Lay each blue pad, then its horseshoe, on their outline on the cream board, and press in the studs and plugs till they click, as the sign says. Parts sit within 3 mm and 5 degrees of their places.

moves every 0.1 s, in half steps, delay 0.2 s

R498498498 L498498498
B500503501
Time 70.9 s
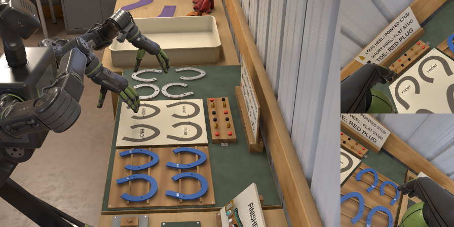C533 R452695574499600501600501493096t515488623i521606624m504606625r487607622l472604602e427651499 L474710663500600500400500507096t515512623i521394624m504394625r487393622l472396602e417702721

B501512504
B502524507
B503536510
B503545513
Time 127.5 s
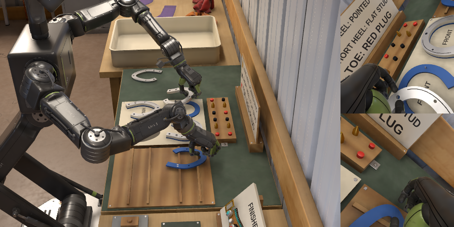C533 R521762593498600500600502503017t517524607i517569607m506543574r490540566l479539559e437710543 L513755682500600500412500548008t518469607i518438609m506455563r490457556l478458551e446676747

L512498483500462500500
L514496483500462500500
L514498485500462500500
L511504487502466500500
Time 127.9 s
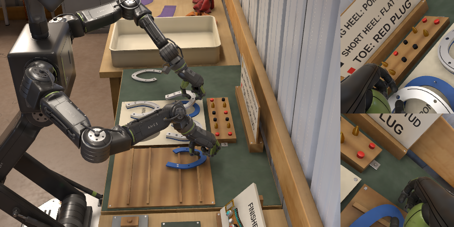C533 R521762593498600500600502503017t517524607i517569607m506543574r490540566l479539559e437710543 L516755678500600500402500521008t518469607i518438609m506455563r490457556l478458551e450677741

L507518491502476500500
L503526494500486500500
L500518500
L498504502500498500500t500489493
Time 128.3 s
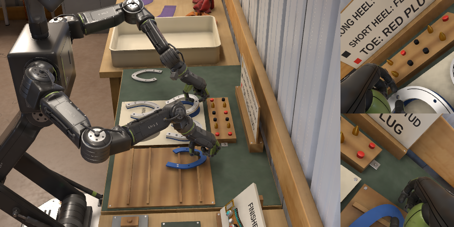C533 R521762593498600500600502503017t517524607i517569607m506543574r490540566l479539559e437710543 L519758675500600500400500499008t518469607i518438609m506455563r490457556l478458551e453680734

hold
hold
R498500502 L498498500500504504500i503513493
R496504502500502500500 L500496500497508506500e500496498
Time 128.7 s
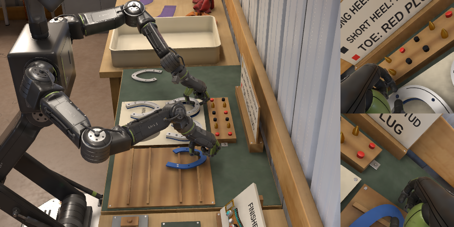C533 R521762593498600500600502503017t517524607i517569607m506543574r490540566l479539559e437710543 L519760675500600500400500497008t518468606i517437609m506455563r490457556l478458551e453681734

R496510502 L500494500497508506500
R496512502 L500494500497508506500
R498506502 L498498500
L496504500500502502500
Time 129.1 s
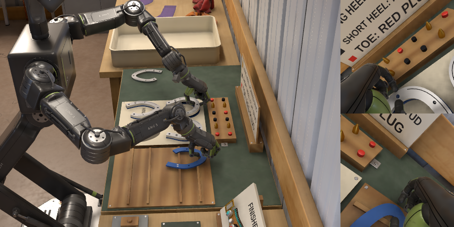C533 R521764593498600500600502502017t517524607i517569607m506543574r490540566l479539559e437712543 L519759675496600499400496502008t518469606i519437609m506455563r490457556l478458551e453680734

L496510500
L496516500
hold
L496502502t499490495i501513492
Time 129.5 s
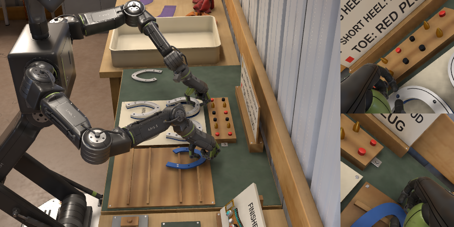C533 R521764593498600500600502502017t517524607i517569607m506543574r490540566l479539559e437712543 L519761675495600499400495503007t518468606i519437609m506455563r490457556l478458551e454681733

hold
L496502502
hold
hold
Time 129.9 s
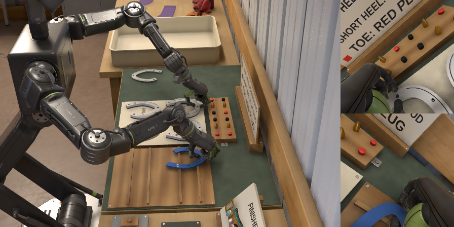C533 R521764593498600500600502502017t517524607i517569607m506543574r490540566l479539559e437712543 L519762675495600499400495504008t517468606i518437609m506455563r490457556l478458551e454682734

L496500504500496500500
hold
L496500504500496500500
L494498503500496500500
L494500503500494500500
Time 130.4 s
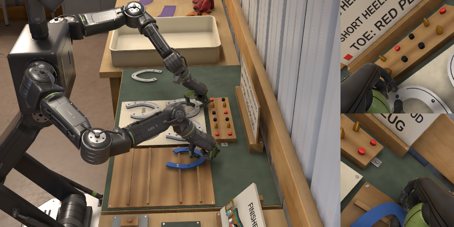C533 R521764593498600500600502502017t517524607i517569607m506543574r490540566l479539559e437712543 L519762675495600499400495502008t517468606i518437609m506455563r490457556l478458551e454682733

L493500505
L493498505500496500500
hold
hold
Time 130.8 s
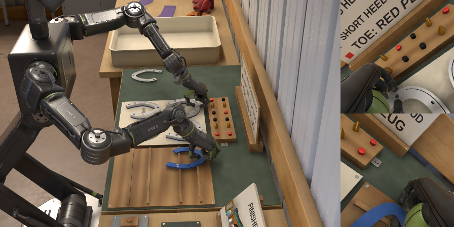C533 R521765593498600500600502502017t517524607i517569607m506543574r490540566l479539559e437712543 L519762675495600498400495498008t517468606i517437609m506455563r490457556l478458551e454682733

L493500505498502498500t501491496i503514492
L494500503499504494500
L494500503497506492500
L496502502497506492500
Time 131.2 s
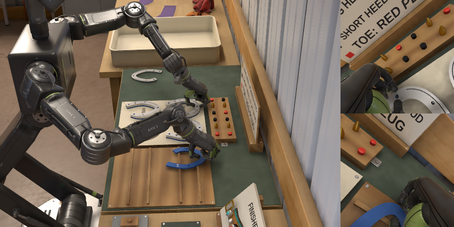C533 R521764593498600500600502502017t517524607i517569607m506543574r490540566l479539559e437712543 L519762675496600498400496499008t517468606i518437609m506455563r490457556l478458551e453682734

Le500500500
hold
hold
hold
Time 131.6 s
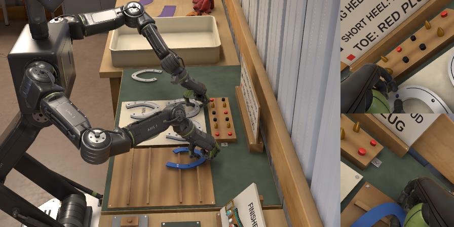C533 R521764593498600500600502502017t517524607i517569607m506543574r490540566l479539559e437712543 L519762675501600497400501501007t518468605i518437609m506455563r490457556l478458551e453682735

Rt500505500i500495500 Lt500493498i502511494
R500498502 L496500502t500498499i501504498
Ri500495500 Lt500501500i500499500
R498498502t500502500i500495500 Lt499504500i499497500
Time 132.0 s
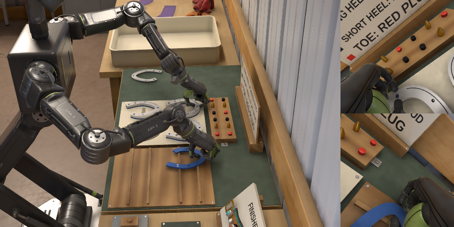C533 R521765593498600500600502502012t517528607i517566608m506543574r490540566l479539559e437712544 L519762675501600497400501501007t518468605i518437609m506455563r490457556l478458551e453682735

Ri500495500 L498498502t499506502i499495500
Ri500499500 L498492502t500505500i499494499m500501505r500502504l500502504
Rt500500499i500499499 L495476506500504498500t500503500m500502507r500501504l500501503
Rt501503498i501497498m500500497r500500498l500500498 L491464509500510498500i500499499m500502507r500502507l501502505
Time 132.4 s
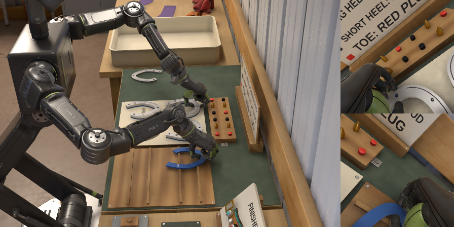C533 R521765593498600500600502502009t517529607i518562608m506543574r490540566l479539559e437712544 L518762675500600497400500502015t517474606i517432609m506456564r490457557l478459551e453682735

Rt501505497i501495497r500500497 L482468518498520500500i500501500m500500506r500501504
R498494502m500500497r500500497l501500497 L473480526498528500500m500499504r500500503l500500502
R496476504t500506498i501493498m500500497r500500497 L471490531500534500500m500499503r500500502l500500502
R491458509m500500497r500500497l501501498 L469496531500536500500r500500502e474486542
